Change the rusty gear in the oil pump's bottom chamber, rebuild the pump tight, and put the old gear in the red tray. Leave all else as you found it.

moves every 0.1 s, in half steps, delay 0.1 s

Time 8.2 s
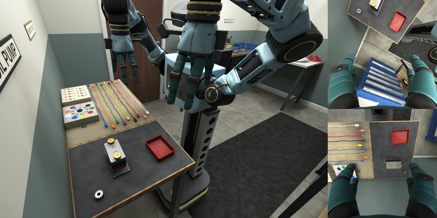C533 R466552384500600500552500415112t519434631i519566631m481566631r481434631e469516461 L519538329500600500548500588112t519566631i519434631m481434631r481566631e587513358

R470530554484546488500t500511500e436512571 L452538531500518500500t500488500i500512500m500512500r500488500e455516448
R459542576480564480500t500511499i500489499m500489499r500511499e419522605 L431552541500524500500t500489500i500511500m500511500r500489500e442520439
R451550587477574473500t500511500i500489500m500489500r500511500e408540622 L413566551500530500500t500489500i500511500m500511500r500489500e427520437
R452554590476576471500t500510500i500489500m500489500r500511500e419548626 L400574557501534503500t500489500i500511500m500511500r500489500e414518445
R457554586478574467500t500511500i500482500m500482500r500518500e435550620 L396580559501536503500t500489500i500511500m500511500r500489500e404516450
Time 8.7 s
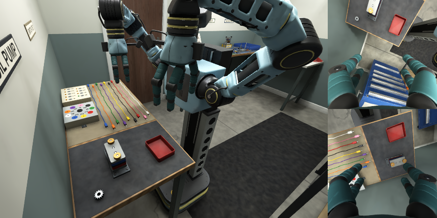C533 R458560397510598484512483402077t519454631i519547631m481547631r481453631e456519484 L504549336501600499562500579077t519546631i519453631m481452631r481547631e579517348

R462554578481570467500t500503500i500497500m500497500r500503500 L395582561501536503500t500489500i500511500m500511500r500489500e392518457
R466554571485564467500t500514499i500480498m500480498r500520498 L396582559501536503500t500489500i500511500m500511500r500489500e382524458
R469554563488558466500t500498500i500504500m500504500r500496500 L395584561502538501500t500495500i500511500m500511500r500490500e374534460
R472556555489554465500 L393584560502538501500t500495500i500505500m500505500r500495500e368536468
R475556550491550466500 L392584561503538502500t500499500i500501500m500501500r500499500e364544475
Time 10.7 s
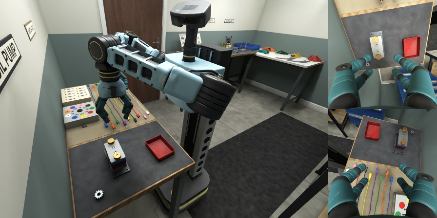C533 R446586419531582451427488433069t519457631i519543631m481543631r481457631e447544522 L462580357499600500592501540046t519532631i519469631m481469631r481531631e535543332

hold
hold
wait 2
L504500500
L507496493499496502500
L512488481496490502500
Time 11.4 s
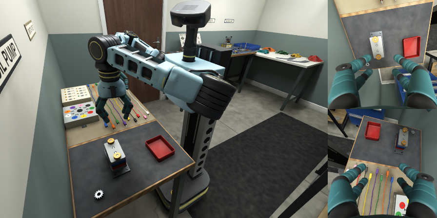C533 R446586419531582451427488433069t519457631i519543631m481543631r481457631e447544523 L462580357499600499592501540046t519532631i519469631m481469631r481531631e535543332

L520480468492482505500e511486502
L530470453488472507500e523476501
L539458439487464509500e538470500
L549448427485454512500e549466501
L561440416484446514500e561464501
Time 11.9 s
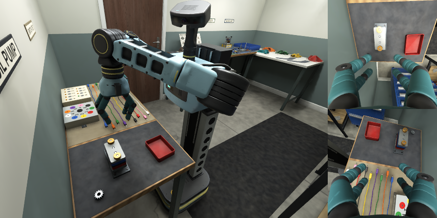C533 R446586419531582451427488433069t519457631i519543631m481543631r481457631e447544523 L468572346495599491580510560046t519532631i519469631m481469631r481531631e543538331

L575434408485438516500e575464501
L590430403487432520500e586468503
L605430403489424524500e598476503
L615434405496420528500e606488506
L625440412501416532500e610500506
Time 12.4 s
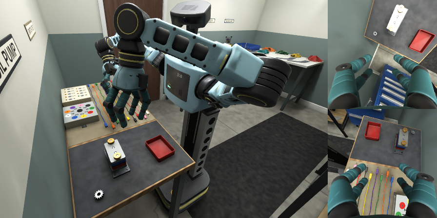C533 R446586419531582451427488433069t519457631i519543631m481543631r481457631e447544523 L484560328488597480545523586046t519532631i519469631m481469631r481531631e565532331

L631452422509414534500e612516507
L630468434517416537500e608534505
L623486445525420539500e601550505
L610506458528432537500e587564501
L593528469530446531500e570574498
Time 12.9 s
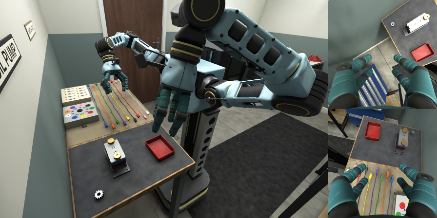C533 R446586419531582451427488433069t519457631i519543631m481543631r481457631e447544522 L508553314474595481487516598046t519532631i519469631m481469631r481531631e590542332

L576550475529468521500e549578494
L560572481527494510500e526582488
L543590485520516499500e502596478
L515572507511544502500e506542494
L505600503508548491500
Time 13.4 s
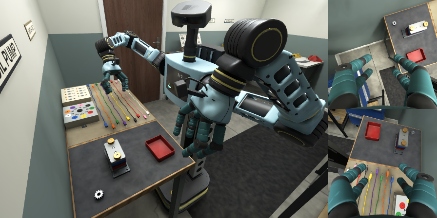C533 R446586418531582451427488433069t519457631i519543631m481543631r481457631e447544522 L517566310466594498486498599046t519532631i519469631m481469631r481531631e595563328

R501502506 L494602510505554489500e504502500
L489604517501556487500
L472586529498564489500e434568458
L457572537495568490500
Re491492480 L454560542493568488500e412556456
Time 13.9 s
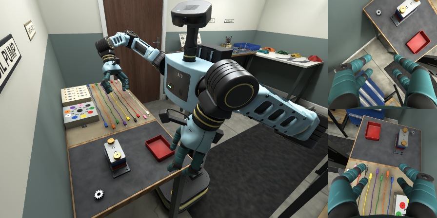C533 R446586419531582451427488433069t519457631i519543631m481543631r481457631e447543523 L511583314476596510527497596046t519532631i519469631m481469631r481531631e594565328

Re493496481 L458550544490566489500e418536464
Re493500481 L462538545486564489500e423512472
Re492500483 L466528542484560488500e424498475
L470524536485554486500e429490481
L476518527485548486500e434484484
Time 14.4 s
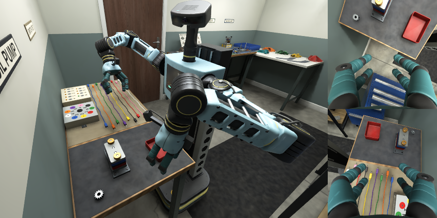C533 R446586419531582451427488433069t519457631i519543631m481543631r481457631e447543523 L504591322489599509563500577046t519532631i519469631m481469631r481531631e583568323

L482516521485542486500e444478488
L488510519486536489500e452480490
L493508515488530490500e455480493
L495506511489524491500e461482494
L497504508493518493500e467482496
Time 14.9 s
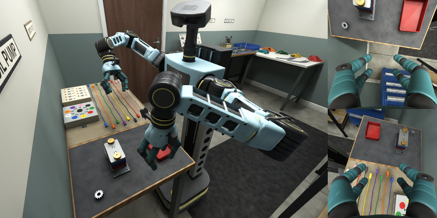C533 R446586419531582451427488433069t519457631i519543631m481543631r481457631e447543523 L501593324498600502579500561046t519532631i519469631m481469631r481531631e577564322

L500502504496512495500e472488496
L501502503497508498500
L503502502498504499500
hold
hold
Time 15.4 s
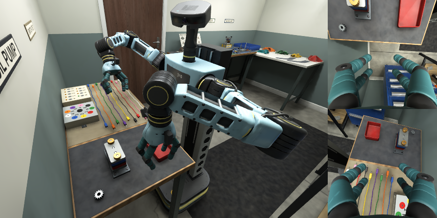C533 R446586419531582451427488433069t519457631i519543631m481543631r481457631e447544523 L501593324500600500582500557046t519532631i519469631m481469631r481531631e576562322

hold
hold
hold
L502500501
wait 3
L491500511500504500500
L476502523500508500500
L453502541500516500500
L432502558500524500500
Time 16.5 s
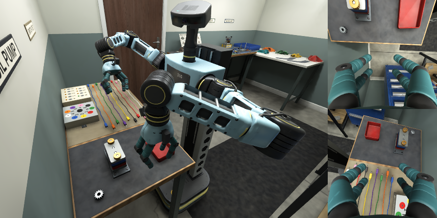C533 R446586419531582451427488433069t519457631i519543631m481543631r481457631e447544523 L498593327500600500584500554046t519532631i519469631m481469631r481531631e573562321

L412502574500530500500
L400502583501534503500
L391502589501536503500
L390502591501538503500
L391502592501538503500
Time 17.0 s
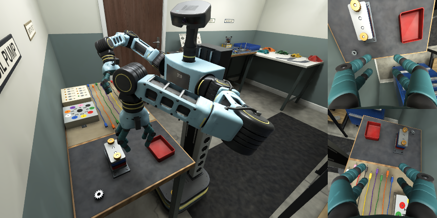C533 R446586419531582451427488433069t519457631i519543631m481543631r481457631e447543523 L476593343501600500595499531046t519532631i519469631m481469631r481531631e551559322

L394504589501538503500e368484546
L403504581501534503500
L418506569501530503500
L435512558499524502500
L447518547501522503500
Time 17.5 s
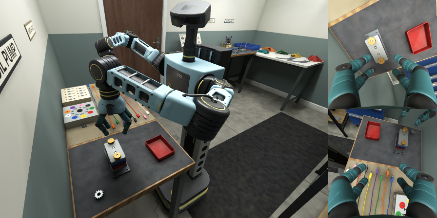C533 R446586419531582451427488433069t519457631i519543631m481543631r481457631e447543523 L459594357501600500599499512046t519532631i519469631m481469631r481531631e530556330

L457528537501518503500
L467536529501516503500
L476546523499516502500
L485552516500516500500
L491548511500514500500
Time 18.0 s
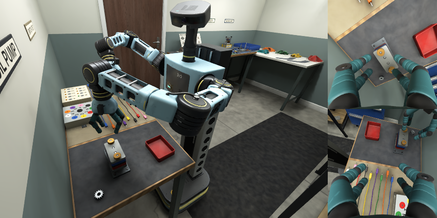C533 R446586419531582451427488433069t519457631i519543631m481543631r481457631e447544523 L451601363500600500600500500046t519532631i519469631m481469631r481531631e523558334

L497538505502510501500
L501524503
L503512502501504503500
hold
hold
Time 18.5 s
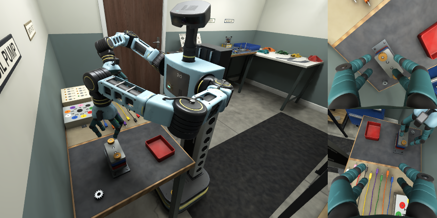C533 R446586419531582451427488433069t519457631i519543631m481543631r481457631e447544523 L450606363500600500600500495046t519532631i519469631m481469631r481531631e523561334

L504502500
hold
hold
hold
hold
L506500499
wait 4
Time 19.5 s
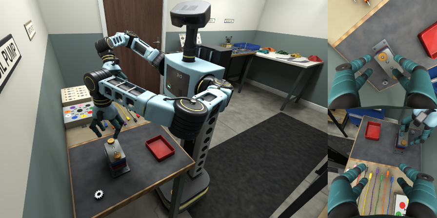C533 R446586419531582451427488433069t519457631i519543631m481543631r481457631e447544523 L450606363499600500600501495046t519532631i519469631m481469631r481531631e523561334

L504518500500512500500t500495500i500505500m500505500r500495500
L504538500498524499500
L504556500498536499500t500495500i500505500m500505500r500495500
L504562500500540500500t500494500i500505500m500505500r500494500
L504554500500532500500t500494500i500505500m500505500r500495500
L504540500500520500500t500494500i500506500m500506500r500494500
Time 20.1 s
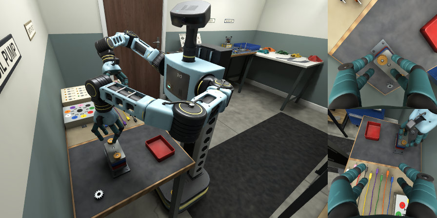C533 R446586419531582451427488433069t519457631i519543631m481543631r481457631e447544523 L451615363500600500597500474032t519523631i519476631m481476631r481524631e523565333

L504524500t500494500i500505500m500505500r500494500
L504512500500504500500t500494500i500505500m500505500r500495500
Lt500494500i500505500m500505500r500494500
Lt500494500i500505500m500505500r500494500
Lt500494500i500505500m500505500r500495500
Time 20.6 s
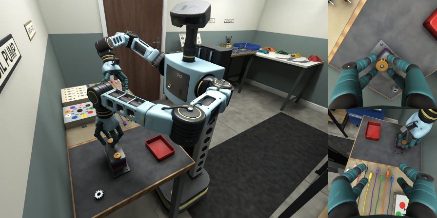C533 R446586419531582451427488433069t519457631i519543631m481543631r481457631e447544523 L451618363500600500595500470016t519515631i519483631m481483631r481516631e523566333

Lt500494500i500505500m500505500r500494500
Lt500494500i500505500m500505500r500494500
Lt500494500i500505500m500505500r500494500
Lt500494500i500505500m500505500r500494500
L502502501500498500500t500498500i500501500m500505500r500494500
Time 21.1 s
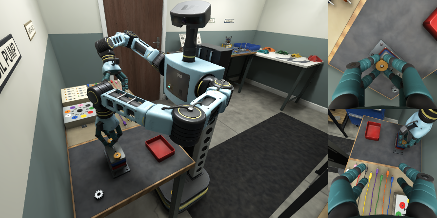C533 R446586419531582451427488433069t519457631i519543631m481543631r481457631e447544523 L451618363500600500595500470004t519508632i519488632m481489631r481509631e523566333

L502502501500494500500t500499499m500506500
L502502501500484500500t500496498i500503499m500502499r500498499
L504502500500444500500t500490496i500512495m500510495r500490495
L504502500500398500500t500484493i500521490m500518490r500482489
L504502500500364500500t499482490i500524486m500523486r500477485
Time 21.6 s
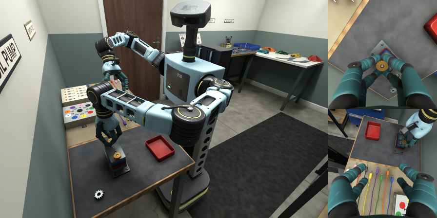C533 R446586419531582451427488433069t519457631i519543631m481543631r481457631e447544523 L451618363501600500599499486000t519505631i519491631m481493631r481505631e523566333

L504500500499346502500t499484491i500523487r500478486
L503500499499340502500m500520488r500481488
L503500499499338502500e490496508
L503500499500338500500
L503500499500338500500
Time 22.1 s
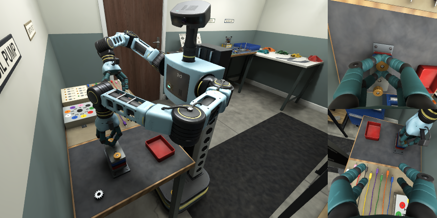C533 R446586419531582451427488433069t519457631i519543631m481543631r481457631e447543523 L451618363500600500552500585000t519503630i519493630m481495630r481502629e523565333

L503500499500338500500
L503500499499338502500
L503500499499336502500
L503500499500336500500
L503500499500336500500
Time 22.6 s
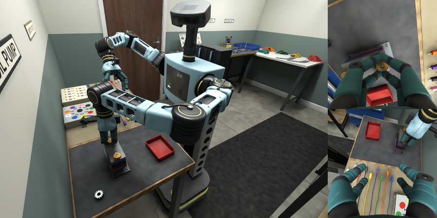C533 R446586419531582451427488433069t519457631i519543631m481543631r481457631e447543523 L451618363500600500446500584000t519503630i519493630m481496630r481502629e523565333

L504500498500338500500
L504500498498338499500e489494510
L504500498498338499500
L504500498500338500500
L504500498500338500500
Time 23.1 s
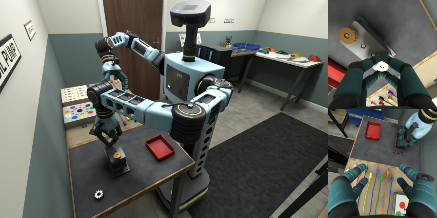C533 R446586419531582451427488433069t519457631i519543631m481543631r481457631e447543523 L450618363501600500400501500000t519503630i519492630m481495630r481502629e523563333

L506500499500338500500
L506500499500336500500
L506500499500336500500
L506500499500336500500
L506500499500338500500
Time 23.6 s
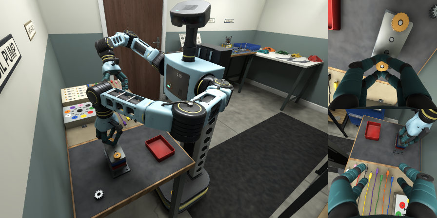C533 R446586419531582451427488433069t519457631i519543631m481543631r481457631e447543523 L450618363500600500466500406000t519503630i519492630m481495630r481502629e523563333

L504500500498338499500e488492511
L504500500498338499500
L504500500500346500500
L504500500500386500500
hold
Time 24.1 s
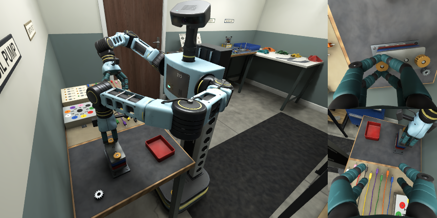C533 R446586419531582451427488433069t519457631i519543631m481543631r481457631e447543523 L450618363501600500559500419000t519503630i519492630m481495630r481501629e523561333

L504500500500472500500
Lt499490495i500516492m500514493r500488494
hold
hold
L504500500500506500500i500516492m500513493
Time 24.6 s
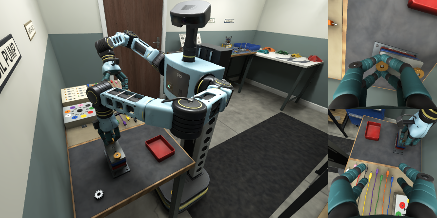C533 R446586419531582451427488433069t519457631i519543631m481543631r481457631e447543523 L451618363501600500574500432000t519503630i519492631m481495630r481501629e523561333

L504500500500518500500t499495497i500511495m500508496r500494497
L504500500500560500500t499504499i500501498m500498499r500505500
L504500500500604500500t499510501i500494501m500491501r500512502
L504500500500638500500t499511501i500493501m500489502r500514502
L504500500502652501500t499510501i500493501m500489502r500514502
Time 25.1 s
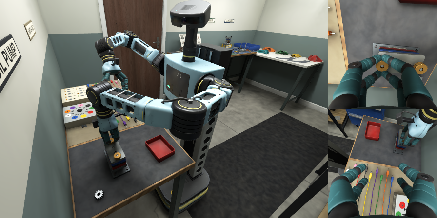C533 R446586419531582451427488433069t519457631i519543631m481543631r481457631e447543523 L450617363501600500545500411004t519509630i519489631m481492630r481507630e523561333

L504502500502658501500i500496500m500494501r500508501
L504502500500660500500t500501500i500499500m500499500r500502500
L504502500500662500500r500499500
L503500502500662500500r500498500
L503500502500662500500t500499500
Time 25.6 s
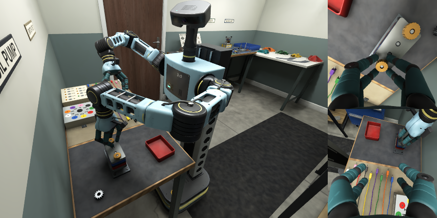C533 R446586419531582451427488433069t519457631i519543631m481543631r481457631e447543523 L451617363500600500442500418014t518515631i519485631m481485631r481516631e523563333

L504502500500662500500
L504502500500662500500
L504502500502662501500
L504500500502662501500e487504509
L504500500500662500500
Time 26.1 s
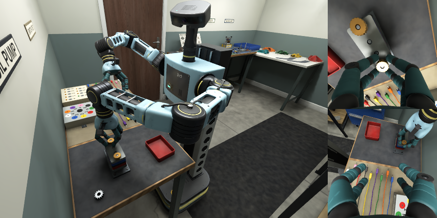C533 R446586419531582451427488433069t519457631i519543631m481543631r481457631e447543523 L451618363500600500401500516013t518515631i519485631m481485631r481515631e523564333

L504500500500662500500
L503500502500662500500
L503502502502662501500
L503502502502662501500
L504502500500662500500
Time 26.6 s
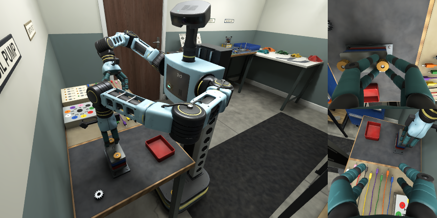C533 R446586419531582451427488433069t519457631i519543631m481543631r481457631e447543523 L451617363500600500481500598013t518515631i519485631m481485631r481515631e523565333

L504500500500662500500
L504500500500662500500
L504500500500662500500
L504502500500662500500
L504502500501662498500
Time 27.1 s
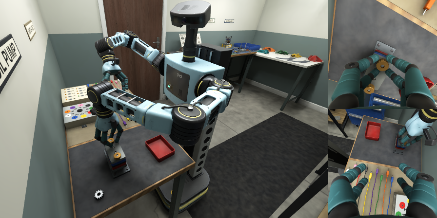C533 R446586419531582451427488433069t519457631i519543631m481543631r481457631e447543523 L451617363500600500573500569013t518515631i519485631m481485631r481515631e523566333

L503502502501662498500
L503500502501652498500e486504510
L502500501500612500500
hold
L504502500500528500500
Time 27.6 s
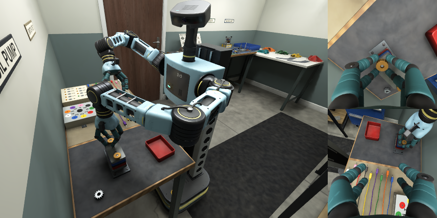C533 R446586419531582451427488433069t519457631i519543631m481543631r481457631e447543523 L450617363500600500597500475013t518515631i519485631m481485631r481515631e523566333

hold
hold
hold
Lt500495500i500506500m500505500r500495500
L504500500500498500500
Lt500495500m500505500r500495500
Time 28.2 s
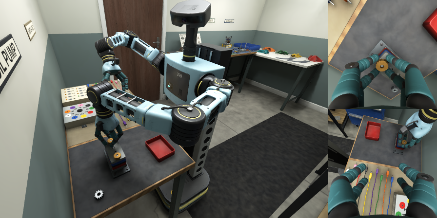C533 R446586419531582451427488433069t519457631i519543631m481543631r481457631e447543523 L451617363501600500596499471007t518511631i519488631m481488631r481512631e523566333

L504500500500496500500t500495500i500506500m500505500r500495500
L504502500500494500500t500495500i500501499m500505500r500495500
L503502499500484500500t500495500m500505500r500495500
L503502499500444500500t500496498i500508497m500506498r500495498
L503502499499400502500t500491495i500517493m500514493r500487493
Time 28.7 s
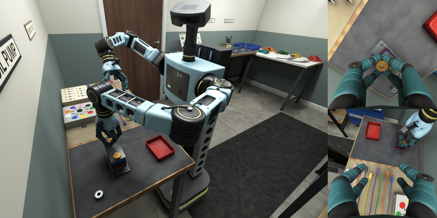C533 R446586419531582451427488433069t519457631i519543631m481543631r481457631e447543523 L451617363501600500597499477001t519507632i519490631m481492632r481507632e523566333

L502500501499364502500t500489494i500521491m500517491r500484491
L504500500499348502500t500488494i500520490m500518490r500483491
L504500500499340502500t500487494i500520489m500520489r500481490e490500508
L504500500499338502500t499486493i500522488m500522488r500479488
L504500500500338500500t499485492i500523487m500522487r500479487
